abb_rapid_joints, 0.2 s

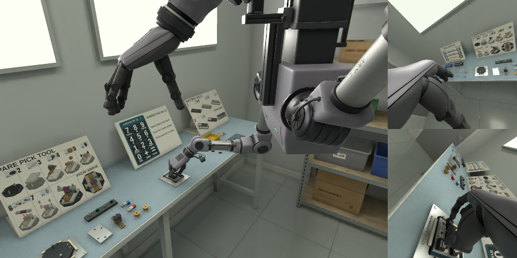R joints -7 18 104 37 -50 -50, 473 -324 32, 32 -15 -94, 72 68 14, 5, tips 16 32 109, 22 58 109, 5 45 63, -12 43 56, -28 40 51. L joints 12 142 108 -45 52 -166, 411 317 631, 0 0 -100, -100 0 0, 96, tips 15 12 123, 26 -105 124, 5 -106 125, -16 -106 122, -40 -102 103. Torso joints 609. Base. Camera 306 742 759, 5 -92 -39, -100 -4 -3
T_ROB_R: MoveAbsJ [-7.5,18.4,103.5,36.5,-49.6,-49.9], vmax, fine, tool0;
T_ROB_R: g_MoveTo 4.8;
T_ROB_R: Set_thumb [15.9,31.8,108.5];
T_ROB_R: Set_index [21.9,58.1,109.4];
T_ROB_R: Set_middle [5.0,45.1,62.7];
T_ROB_R: Set_ring [-11.8,43.1,55.9];
T_ROB_R: Set_little [-27.7,40.1,50.6];
T_ROB_L: MoveAbsJ [12.4,142.0,108.3,-45.5,51.6,-165.7], vmax, fine, tool0;
T_ROB_L: g_MoveTo 96.0;
T_ROB_L: Set_thumb [15.0,12.0,123.1];
T_ROB_L: Set_index [25.9,-105.4,124.4];
T_ROB_L: Set_middle [5.0,-106.2,125.3];
T_ROB_L: Set_ring [-16.1,-106.4,121.7];
T_ROB_L: Set_little [-39.7,-102.0,103.2];
Set_torso [609.1];
Set_base [0.0,0.0,0.0];

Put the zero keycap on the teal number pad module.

T_ROB_R: MoveAbsJ [-8.4,18.7,103.5,38.4,-47.8,-51.8], vmax, fine, tool0;
T_ROB_R: g_MoveTo 0.0;
T_ROB_R: Set_thumb [17.1,39.0,105.5];
T_ROB_R: Set_index [20.9,51.5,105.7];
T_ROB_R: Set_middle [5.0,44.3,63.1];
T_ROB_R: Set_ring [-11.7,43.2,56.0];
T_ROB_R: Set_little [-27.5,40.1,50.5];
Set_base [0.1,0.0,0.0];
